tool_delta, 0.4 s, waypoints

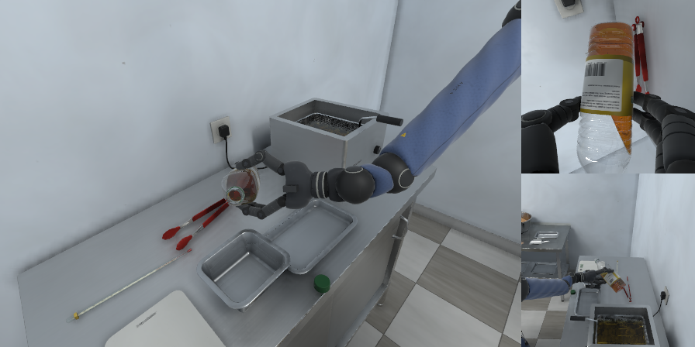R -70 383 544, -92 18 36, 1 90 -43, 71, tips 0 -48 176, 15 46 178, -15 46 178. Camera 551, -4 54 84, 100 8 0

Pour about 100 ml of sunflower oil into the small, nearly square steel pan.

R506510502512500475486t500520496i500482497m500483497
